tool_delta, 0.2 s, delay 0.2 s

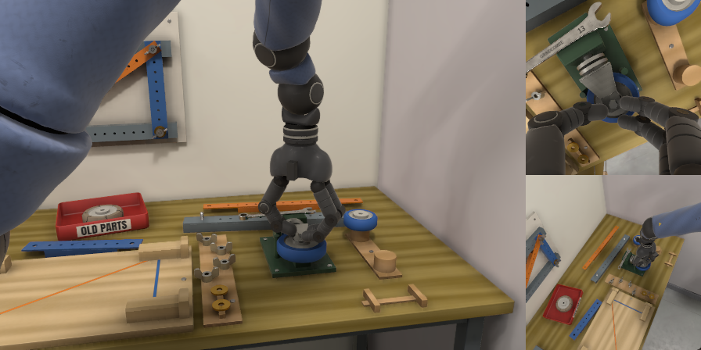R 63 363 774, 0 100 -1, 91 -1 -41, 15, tips 0 -19 159, 15 18 160, -15 18 160. Base. Camera 434, -1 30 95, 100 2 0

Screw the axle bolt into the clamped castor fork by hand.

R501505500501500444499t500500500i500500500m500500499 B500500500
